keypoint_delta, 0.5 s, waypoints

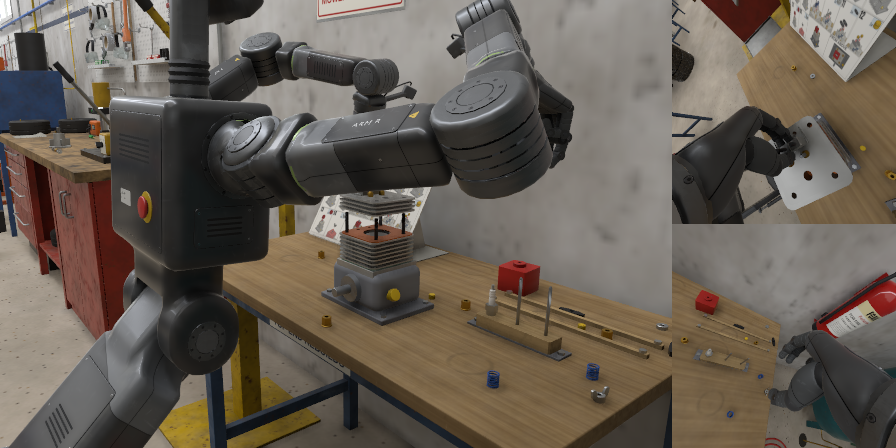R 299 118 869, -1 100 0, 93 1 37, 51, tips 15 14 124, 23 80 126, 6 79 125, -10 41 66, -21 39 60. L 68 209 1188, 19 95 -26, 57 -32 -76, 10, tips 16 -35 124, 24 -59 125, 7 -60 125, -10 -43 56, -22 -42 51. Base. Camera 1233, 0 24 97, 100 1 0

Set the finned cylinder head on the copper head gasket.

R499500500501500500501500500t500500500i500500500m500500500r500500500l500500500 L495508498502503510514497495t503473488i497516493m499514493r500500500l500500500 B500500500
